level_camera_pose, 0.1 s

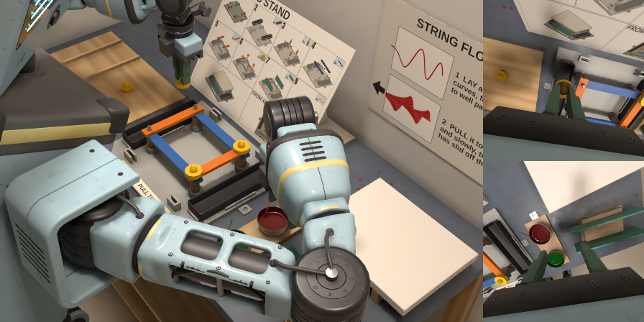R 72 848 758, 0 100 0, 43 0 -90, 62. L -140 859 1176, -1 100 1, 61 1 -79, 15. Base. Camera 995, 0 69 72, 100 1 0
R518712440500600500543500410062 L465715544499600501561501421015 B500500500

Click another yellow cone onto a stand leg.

L471716536500600501561501421008
